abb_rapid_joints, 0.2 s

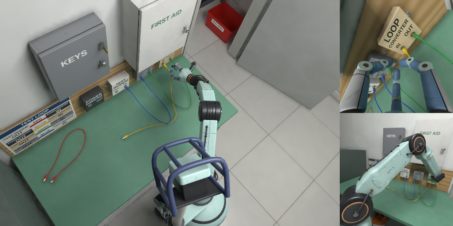R joints 39 34 91 -74 -42 -130, 635 -334 208, 91 5 -42, -41 -9 -91, 18, tips 0 -17 144, 14 8 144, -15 9 144. Torso joints 264. Base. Camera -69 494 1677, 28 -37 -89, -61 -78 13
MoveAbsJ [39.2,34.2,91.3,-73.5,-42.0,-129.8], vmax, fine, tool0;
g_MoveTo 17.9;
Set_thumb [0.0,-17.4,144.3];
Set_index [13.7,7.8,143.5];
Set_middle [-15.3,8.9,143.5];
Set_torso [264.3];
Set_base [0.0,0.0,0.0];

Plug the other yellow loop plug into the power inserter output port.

MoveAbsJ [38.7,29.8,95.5,-79.9,-44.7,-131.1], vmax, fine, tool0;
g_MoveTo 25.2;
Set_thumb [0.0,-22.1,146.1];
Set_index [19.3,11.7,146.2];
Set_middle [-19.1,10.8,146.3];
Set_base [-0.1,0.0,0.0];
